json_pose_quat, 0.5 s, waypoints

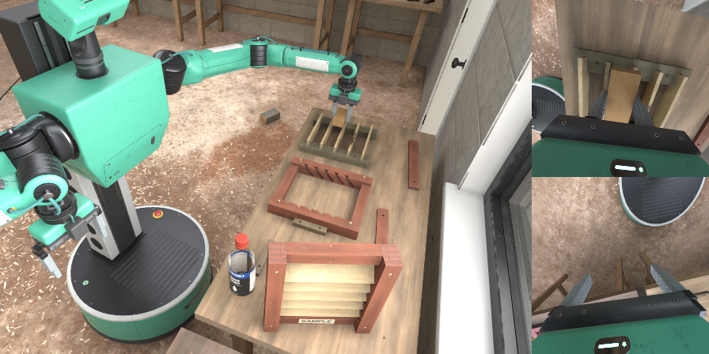R 312 -338 205, 0 0 -100, 0 100 0, 110. L 561 647 86, 0 0 -100, 99 12 0, 44. Base. Camera 866 -566 859, -34 66 -67, 87 48 4
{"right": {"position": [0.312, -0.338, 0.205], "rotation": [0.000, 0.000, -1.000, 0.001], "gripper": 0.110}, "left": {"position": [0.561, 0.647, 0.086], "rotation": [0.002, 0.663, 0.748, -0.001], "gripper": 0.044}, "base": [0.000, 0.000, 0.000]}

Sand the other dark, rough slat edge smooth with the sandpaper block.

{"right": {"position": [0.313, -0.338, 0.205], "rotation": [0.002, 0.000, -1.000, 0.000]}, "left": {"position": [0.636, 0.628, 0.070], "rotation": [0.001, 0.663, 0.748, 0.001], "gripper": 0.034}}
